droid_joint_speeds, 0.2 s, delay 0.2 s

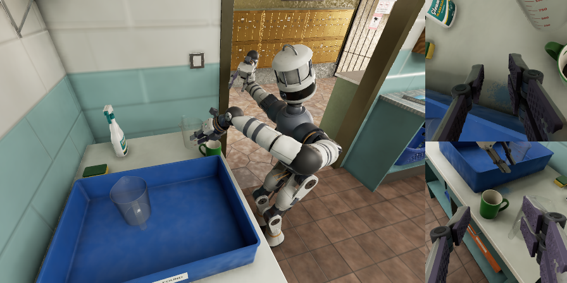R joints 158 93 112 131 133 77 1, 246 -220 307, 62 64 -45, 77 -60 21, 60. L joints 136 34 84 98 98 52 -17, 510 4 181, 50 -54 -68, -86 -20 -48, 29. Torso joints 404. Camera 634 703 675, -22 -78 -59, -96 27 0

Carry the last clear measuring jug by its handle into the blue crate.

[0.00, 0.01, 0.00, 0.00, 0.00, 0.00, 0.00, 0.50, -0.21, -0.38, 0.17, -0.18, 0.47, 0.05, -0.02, 0.76, 0.000]
